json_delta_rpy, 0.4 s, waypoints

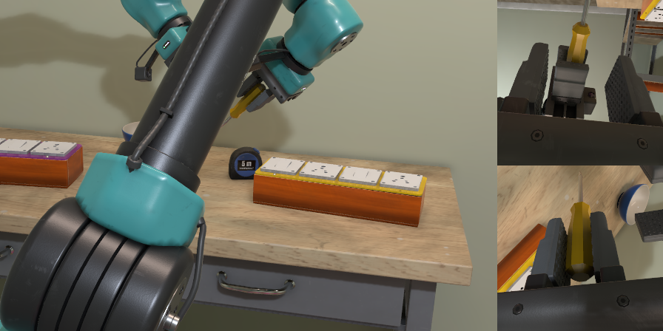R 620 -7 247, 0 70 -71, 0 71 70, 21. L 622 74 264, 0 -71 -71, 100 1 0, 52. Camera -400 -595 506, 82 48 -31, 51 -86 3

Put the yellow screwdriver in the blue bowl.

{"right": {"position": {"x": 0.3, "y": 0.2, "z": 0.3}, "rotation": {"roll": 0.0, "pitch": 0.0, "yaw": 0.1}, "grip": 0.00}, "left": {"position": {"x": 1.6, "y": -48.7, "z": -49.2}}}
